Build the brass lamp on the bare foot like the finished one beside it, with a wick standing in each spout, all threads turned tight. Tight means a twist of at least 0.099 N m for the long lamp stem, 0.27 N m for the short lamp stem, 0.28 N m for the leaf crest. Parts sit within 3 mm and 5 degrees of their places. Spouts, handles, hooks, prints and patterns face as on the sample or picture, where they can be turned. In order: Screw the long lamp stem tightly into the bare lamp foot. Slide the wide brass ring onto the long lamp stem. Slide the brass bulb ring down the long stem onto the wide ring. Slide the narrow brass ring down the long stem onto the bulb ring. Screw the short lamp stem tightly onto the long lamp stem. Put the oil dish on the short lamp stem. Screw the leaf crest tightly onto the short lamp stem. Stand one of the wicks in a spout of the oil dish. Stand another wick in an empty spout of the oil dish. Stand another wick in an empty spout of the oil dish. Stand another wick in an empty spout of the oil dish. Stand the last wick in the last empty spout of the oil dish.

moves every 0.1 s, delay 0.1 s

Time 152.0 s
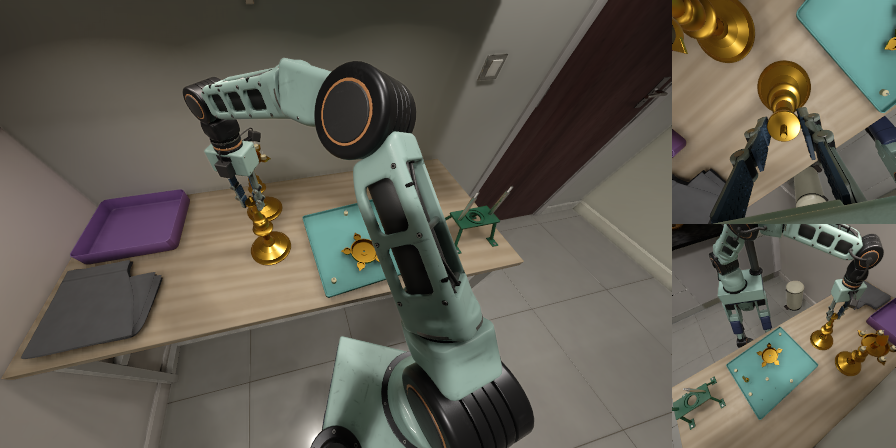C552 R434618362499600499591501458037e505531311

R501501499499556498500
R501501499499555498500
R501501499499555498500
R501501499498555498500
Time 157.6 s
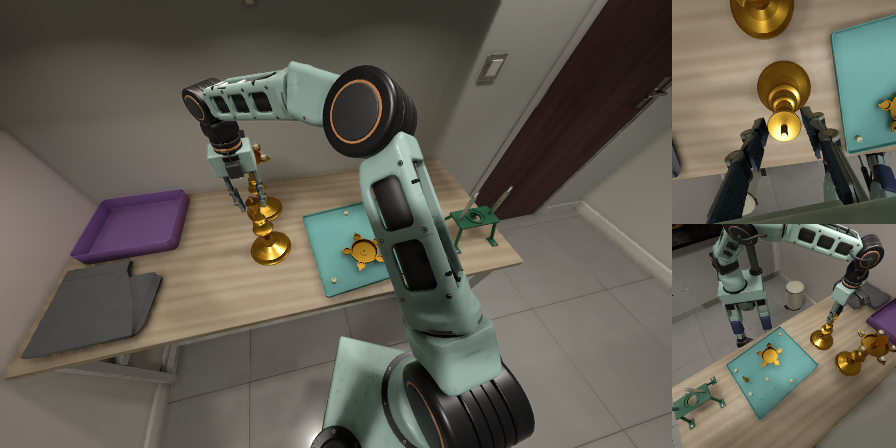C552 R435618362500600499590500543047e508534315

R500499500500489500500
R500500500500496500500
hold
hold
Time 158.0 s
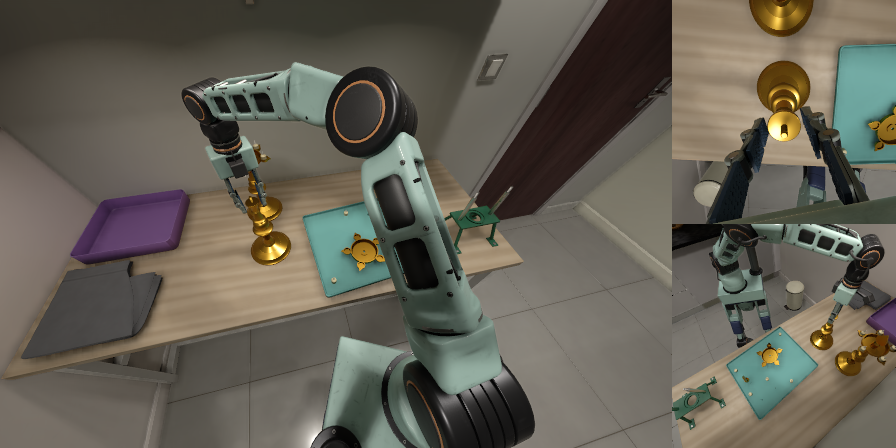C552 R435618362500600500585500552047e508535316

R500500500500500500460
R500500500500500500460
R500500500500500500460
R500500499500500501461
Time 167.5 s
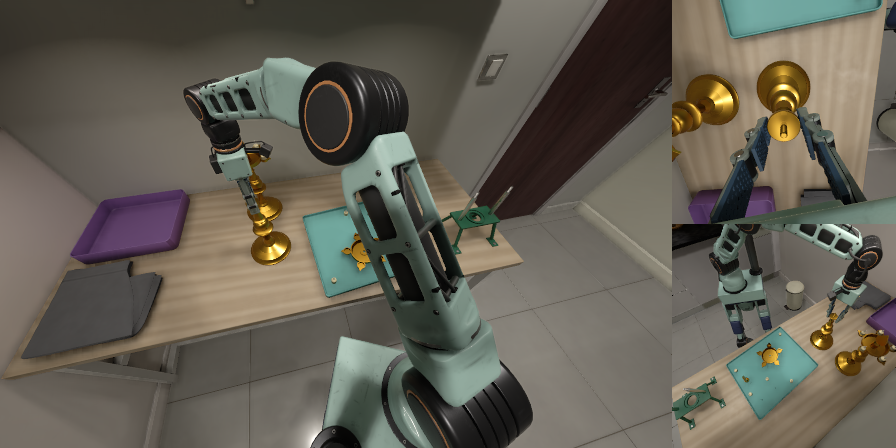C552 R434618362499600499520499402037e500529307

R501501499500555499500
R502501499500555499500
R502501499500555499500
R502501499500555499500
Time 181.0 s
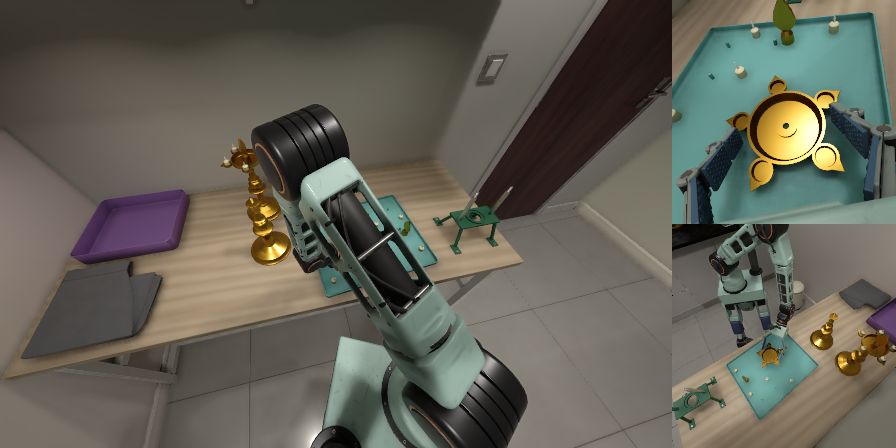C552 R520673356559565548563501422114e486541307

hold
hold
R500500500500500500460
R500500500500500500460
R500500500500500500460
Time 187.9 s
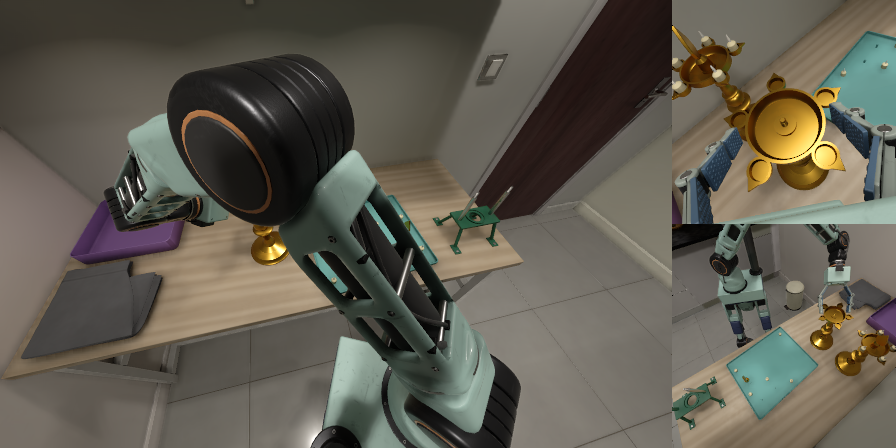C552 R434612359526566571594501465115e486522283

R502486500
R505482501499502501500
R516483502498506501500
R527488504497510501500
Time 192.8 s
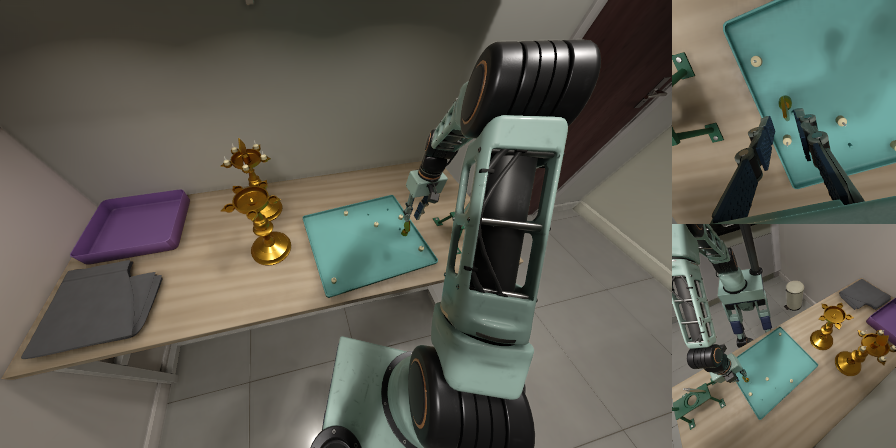C552 R564653380499600501403499477029e546528315

R499530501
R500524500
R500515500
R500507500
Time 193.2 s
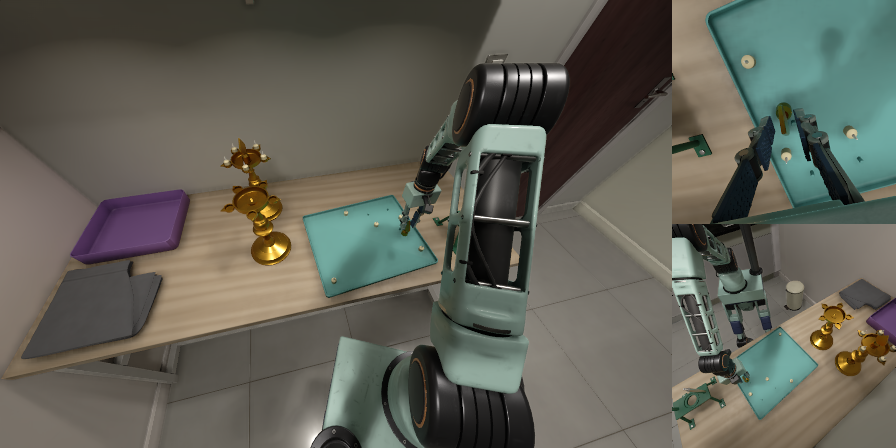C552 R564664380499600501403499477029e547533319

hold
hold
R500499500500500500470
hold
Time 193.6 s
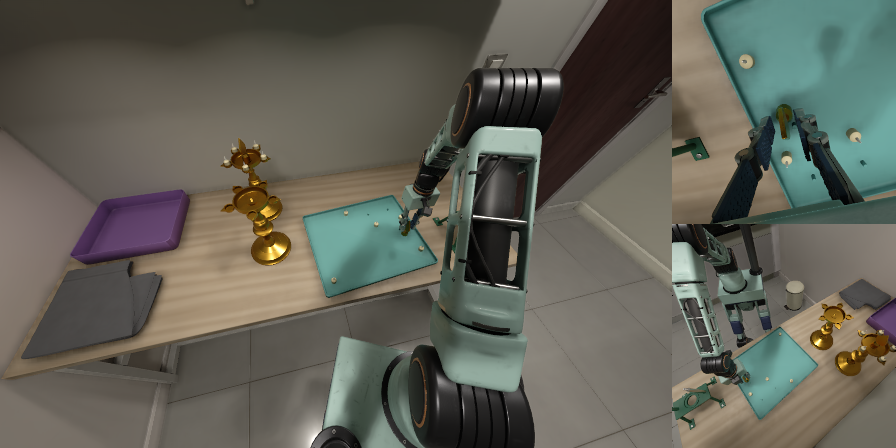C552 R564665380499600501403499477027e547533320

R500500500
hold
hold
hold
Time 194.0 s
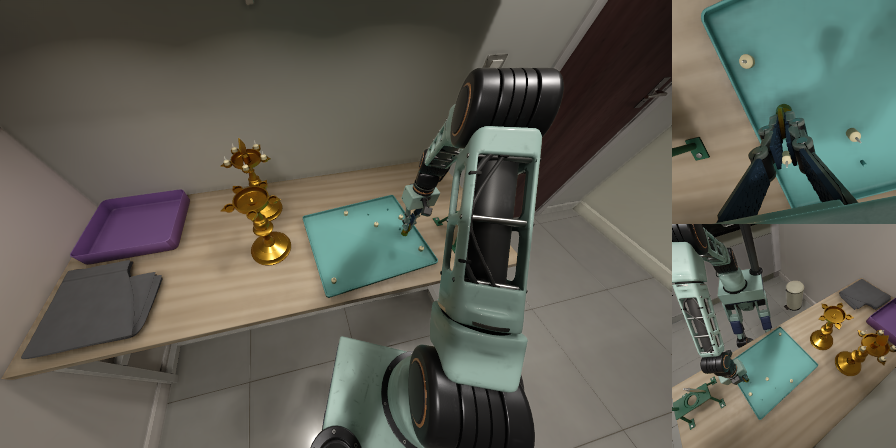C552 R564665380499600501403500477005e547533320

hold
hold
R500497500
R500494500
R499487500500499500500
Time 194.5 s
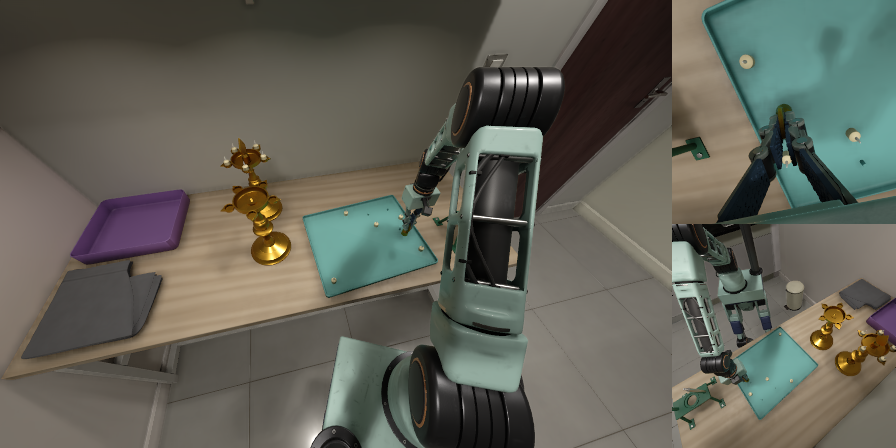C552 R564664380499600501403499477005e547533319

R497482500500498500500
R492476499500495500500
R486474498500491500500e491485487
R480474497500486500500e490484486
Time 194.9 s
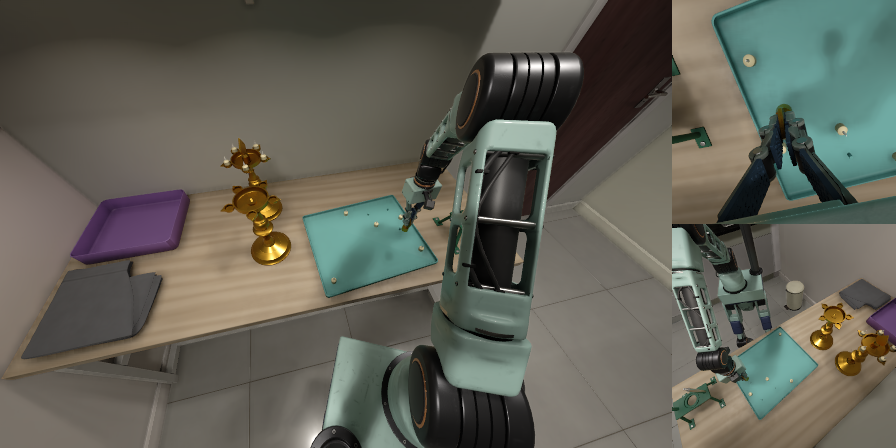C552 R560655379499600501405500469005e545527315

R477475497500483500500e491485487
R476476497500481501500e493487487
R476478497499481501500
R474479497499481500500
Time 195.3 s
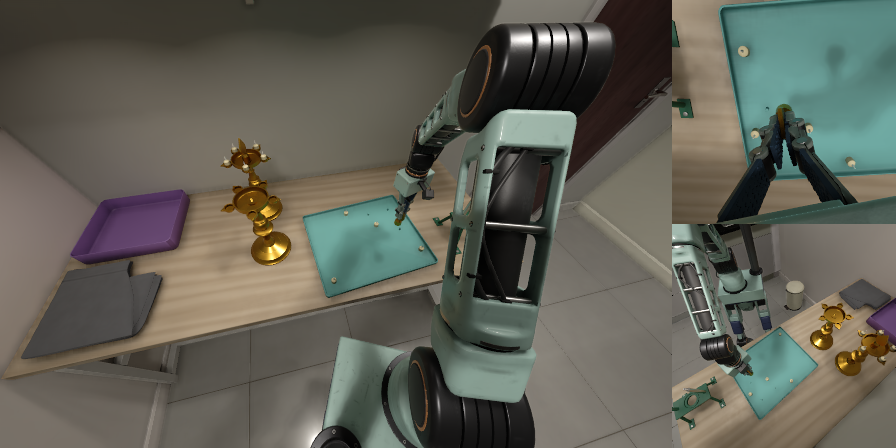C552 R550644378498600501417499445005e542521309

R474479497500481500500
R473480496500481500500
R474480497500481500500
R473480497500481501500
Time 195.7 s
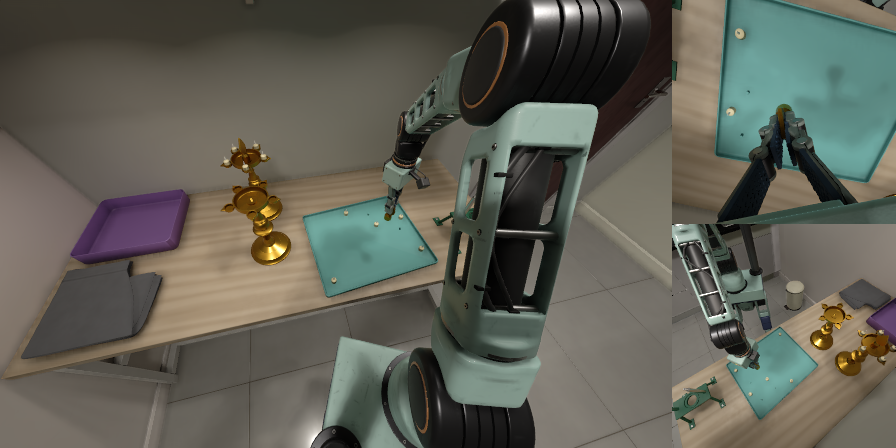C552 R539636376499600500436500423005e539516303

R473480497499481501500
R473480497499481500500
R473481497500481500500
R473481497500481500500
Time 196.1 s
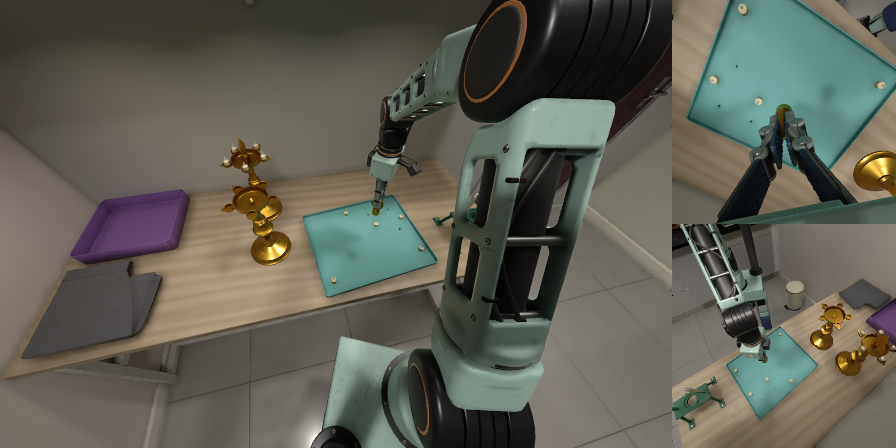C552 R527627375499600500461499408005e536514299

R473481496500482501500
R472481496500481500500
R473482497500481500500
R471482497499481500500
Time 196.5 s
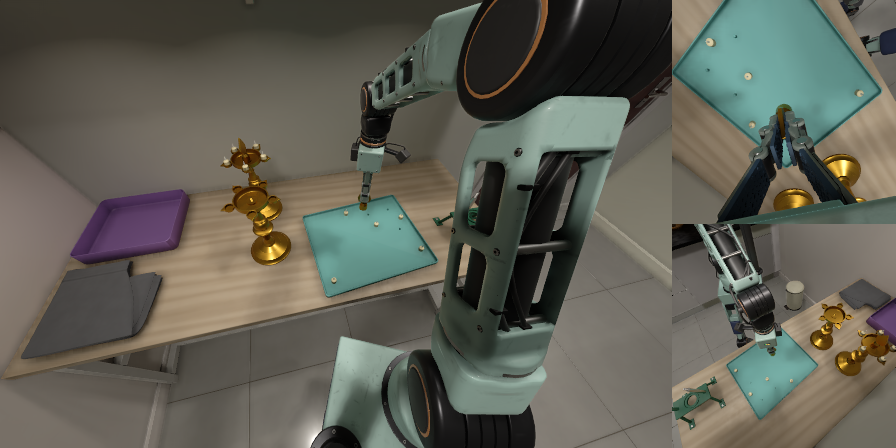C552 R515619373499600500488499401005e534512296

R471482497499481501500
R471483497500481501500
R472483496500481500500
R471484496500481500500
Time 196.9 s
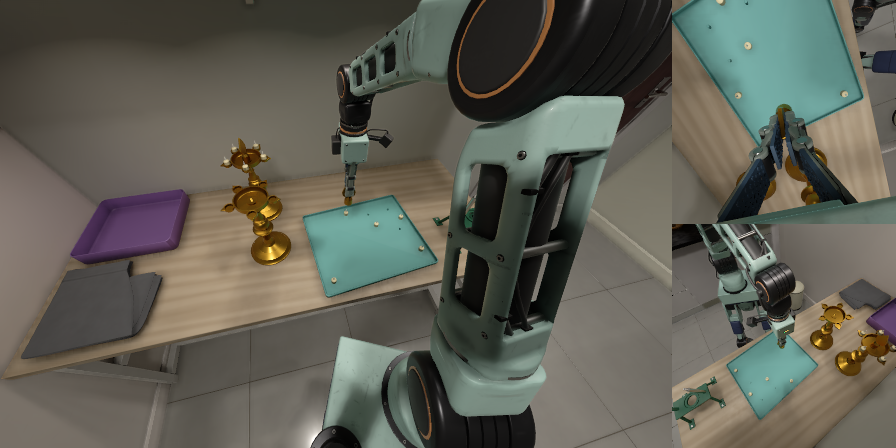C552 R502612371499600499517499401005e531511295

R470484496500481500500
R471485497500482501500
R470485497500481501500
R470486497500482500500
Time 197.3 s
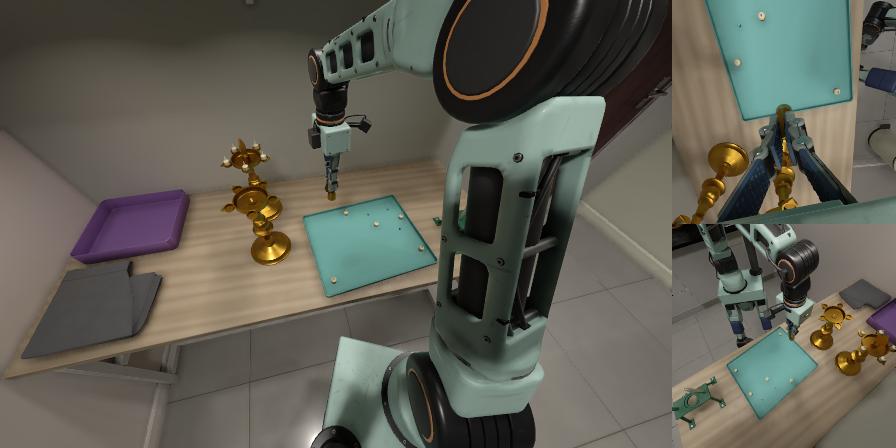C552 R490605369499600498544499410005e529511295

R469486496500482500500
R470487496500481500500
R470487496500481500500
R469488496499481501500
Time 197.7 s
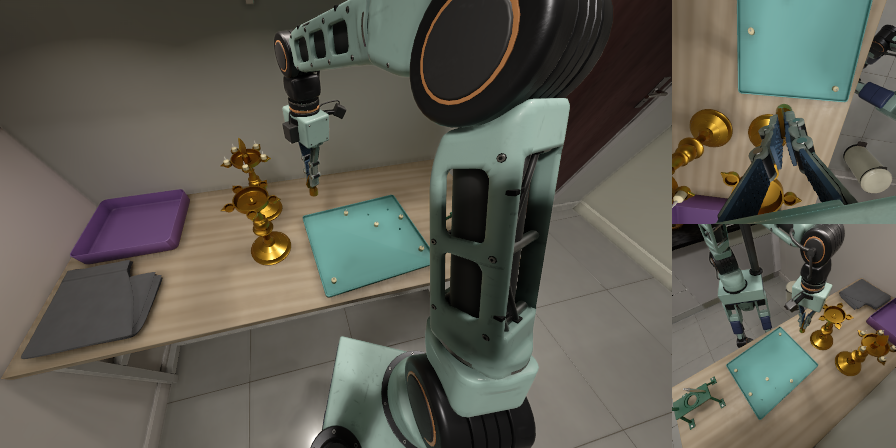C552 R476599368500600498568499427005e524513297

R469489496500481501500
R468489496500481501500
R469489496500482500500
R468490497500481500500
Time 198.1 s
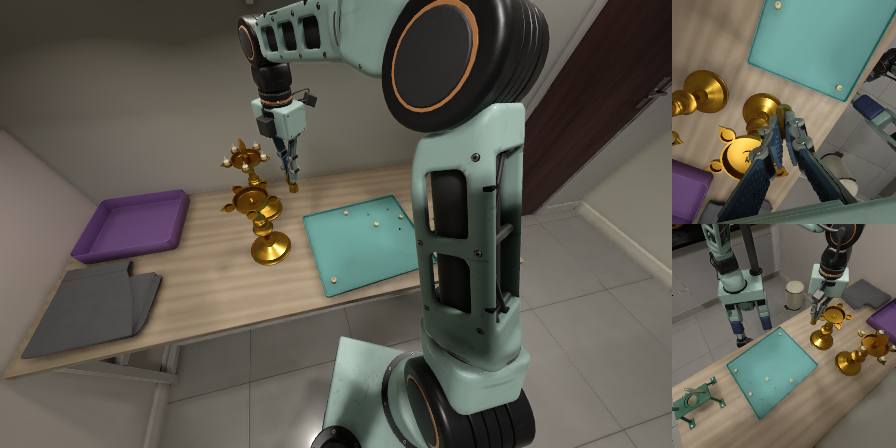C552 R463594366500600498586499449005e519516301

R467491496500481500500
R467491496500481501500
R468492496500482501500
R468495496500481500500
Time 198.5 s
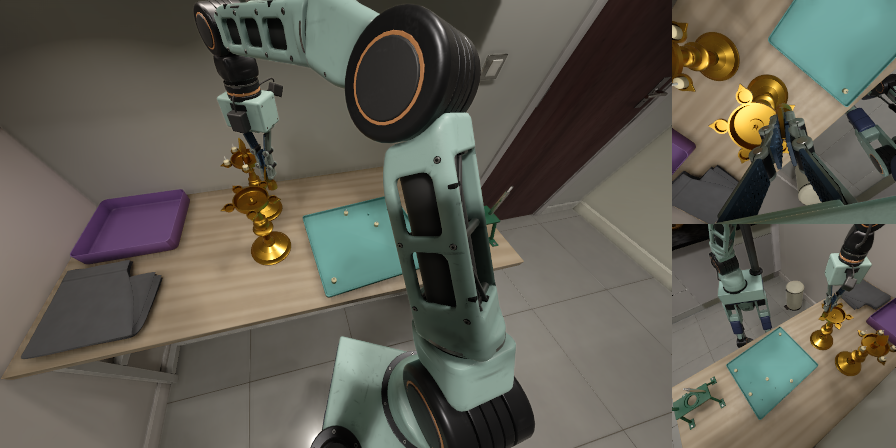C552 R449590364500600498597499475005e512522304

R467498496500481500500
R470504496500481501500
R475509497500482501500
R485512498500483501500
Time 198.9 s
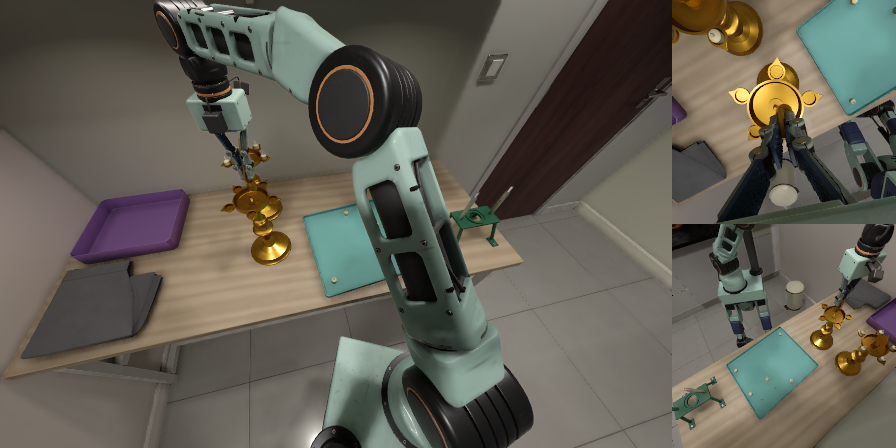C552 R436592362501600498600499503005e503529308

R493514499500485500500
R499511499500490500500
R500507500500494501500
R500503500500497501500
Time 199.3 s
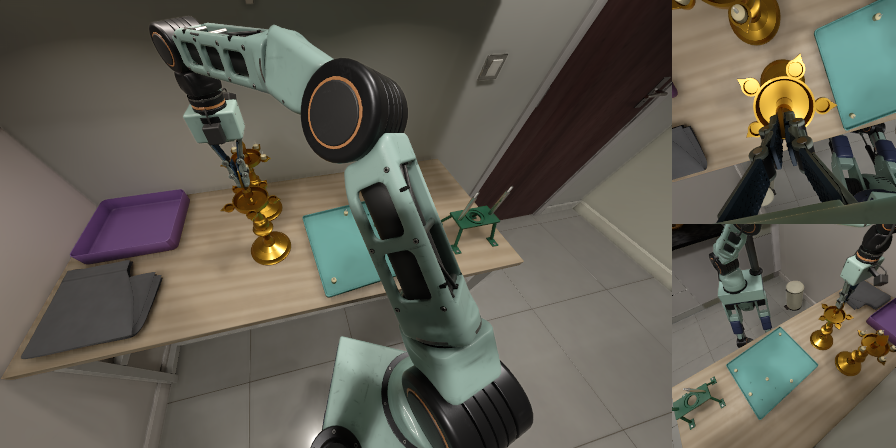C552 R434597362501600498598500520005e503530309

R500500500500499500500
hold
hold
hold
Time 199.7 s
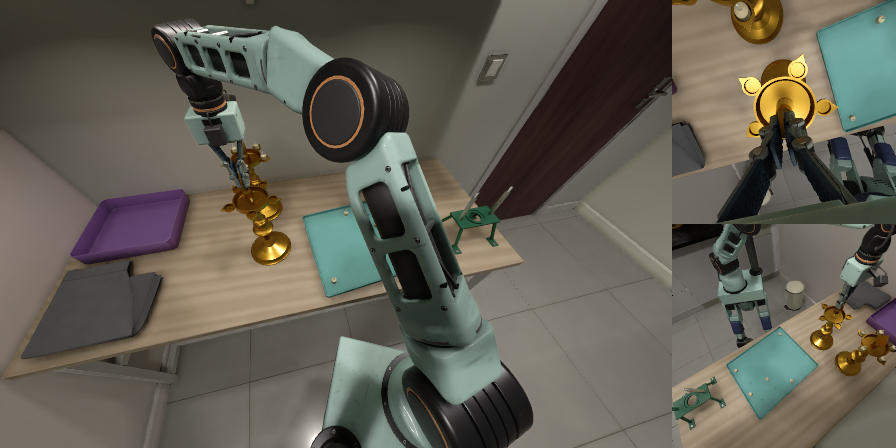C552 R434597362501600498598500521005e503530309

R502501500501500501500
R503504500502501501500
R502505500
R500505500
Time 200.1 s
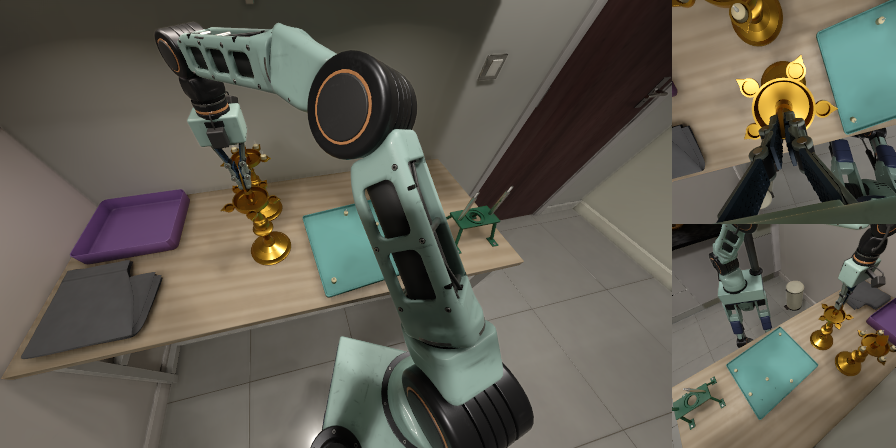C552 R435599362500600500598500520005e504528308

R500505500
R500505500
R500505500
R500506500
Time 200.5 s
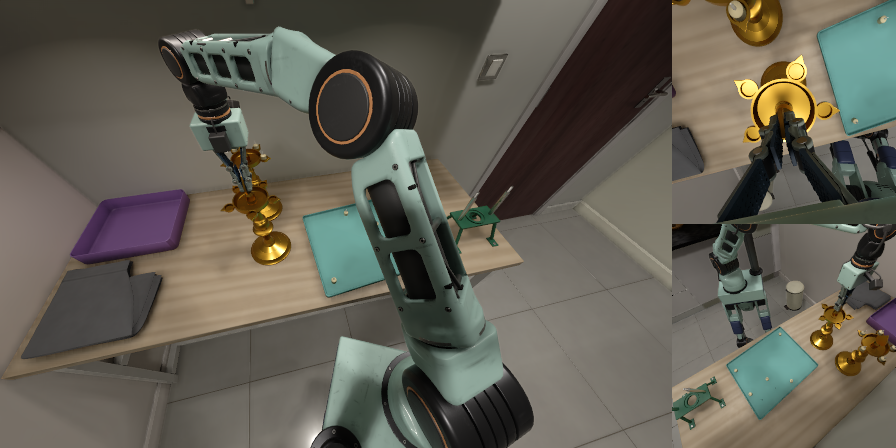C552 R435601362500600500598500520005e504529309

R500505500
hold
R500500500
hold
hold
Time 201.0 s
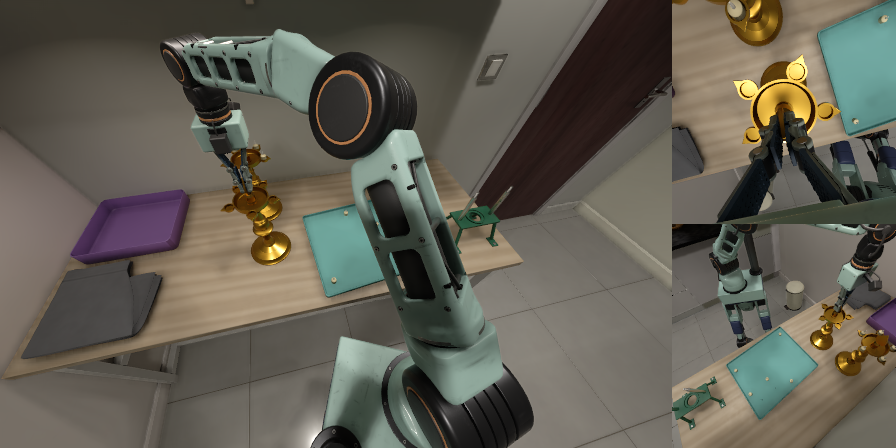C552 R435601362500600499598500520005e504529309

hold
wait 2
R501500500500513500500
R501500500500528500500
R500501500501541500500
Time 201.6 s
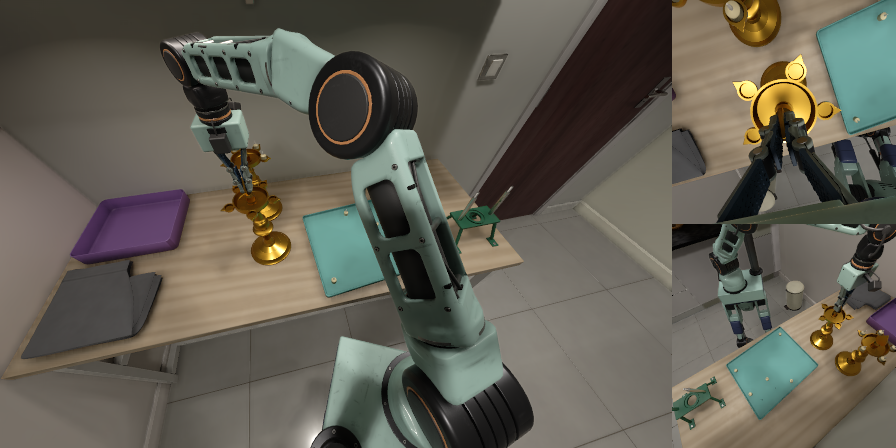C552 R435601362500600499600500506005e504528308

R500501500501549500500
R501501500500554500500
R501502500500554499500
R501502500500555499500
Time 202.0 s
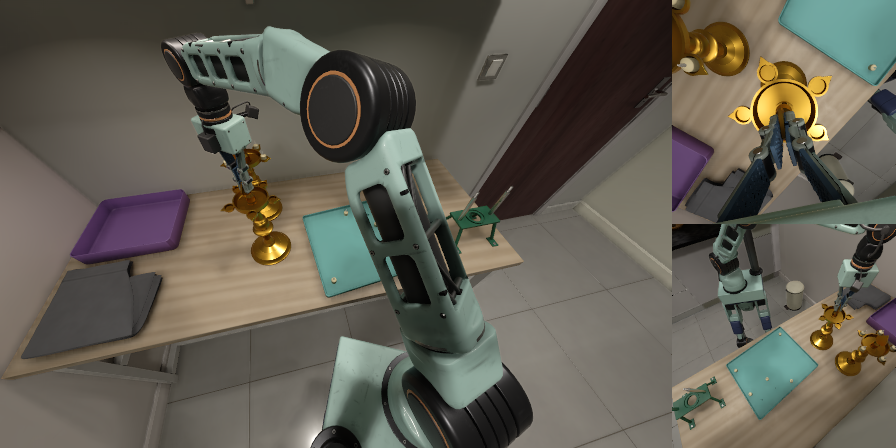C552 R435601362499600499578500437005e502527305

R501502500501554499500
R501502500500555499500
R501502500500554499500
R501502500500555498500
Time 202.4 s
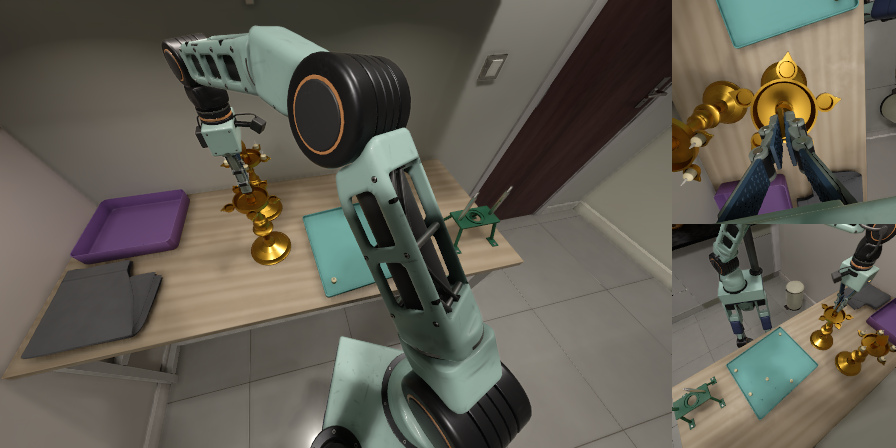C552 R435601362499600499508499400005e499526302

R501502500500554498500
R501502500500554499500
R501502500500554498500
R501502500499555498500
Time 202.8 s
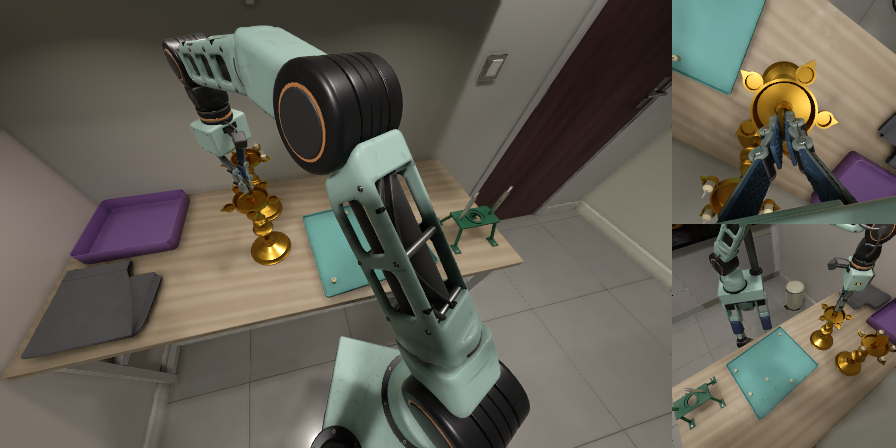C552 R435601362499600500433499425005e496525299

R501502500499554499500
R501502500499554499500
R501502500499554499500
R501502500499555499500
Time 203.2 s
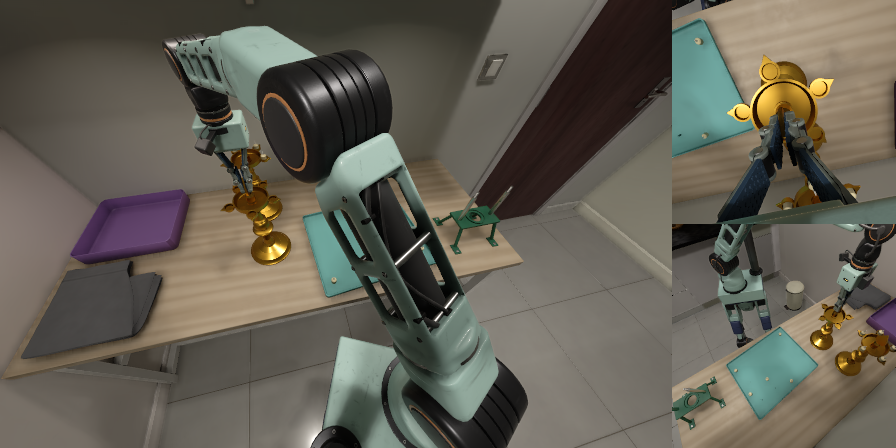C552 R434601362499600500400499497005e493525297

R501502500499555499500
R502502500499554499500
R502502500500555500500
R502502500500554500500
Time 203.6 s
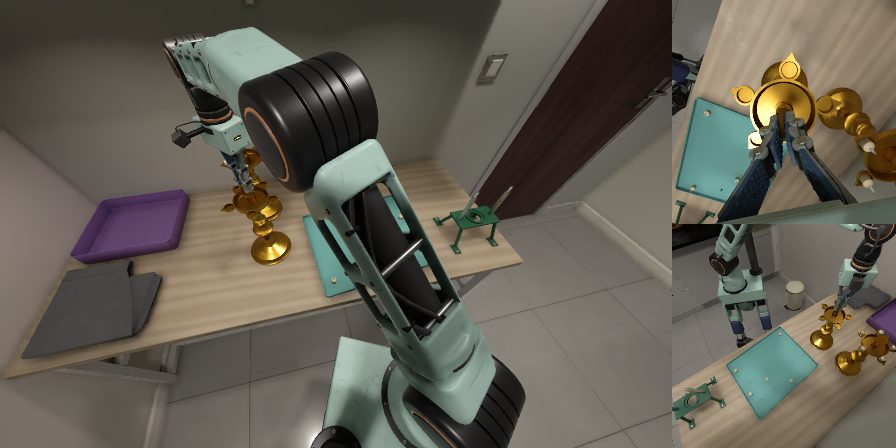C552 R435601362499600499430500571005e490525294

R502501500500554499500
R502501500500554499500
R502501500500553499500
R502501500500541499500
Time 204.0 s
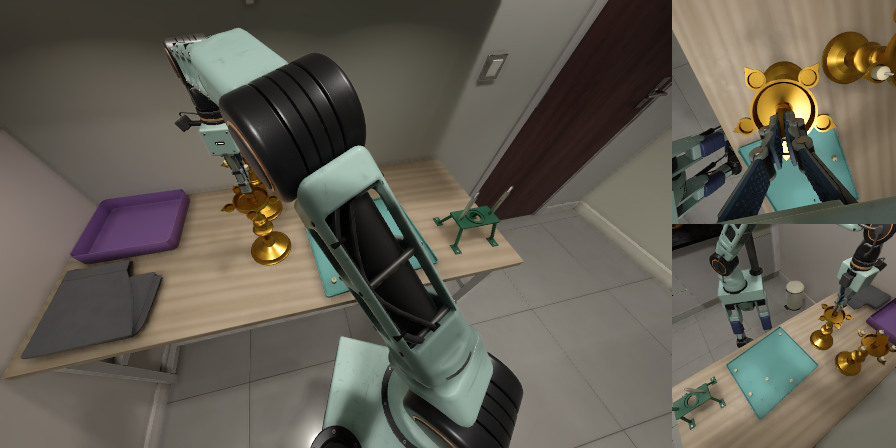C552 R434601362499600500502500600005e488526292

R502501500500527499540
R502501500500514499540
R502501500500504499540
R502501500500500499540
